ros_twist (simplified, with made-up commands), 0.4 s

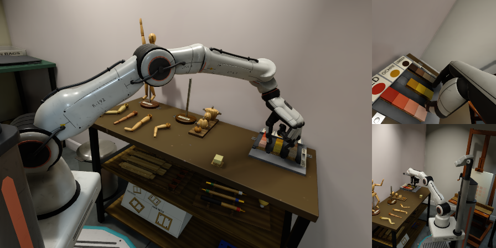R 314 -771 61, 1 0 -100, -51 -86 0, 29, tips 22 31 177, 22 100 178, 9 62 93, -14 59 84, -31 57 76. Base. Camera -404 -333 450, 90 -7 -43, -3 -99 11

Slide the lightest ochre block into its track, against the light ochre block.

twist: {linear: {x: -0.064, y: 0.181, z: 0.042}, angular: {x: 0.00, y: 0.00, z: 0.08}}
gripper: {position: 0.030}
thumb: {thumb_x: 0.000, thumb_y: 0.003, thumb_z: 0.000}
index: {index_x: 0.000, index_y: 0.000, index_z: 0.000}
middle: {middle_x: -0.002, middle_y: -0.002, middle_z: 0.014}
ring: {ring_x: 0.000, ring_y: -0.001, ring_z: 0.012}
little: {little_x: 0.001, little_y: -0.002, little_z: 0.008}
cmd_vel: {linear: {x: 0.000, y: 0.000}, angular: {z: 0.000}}
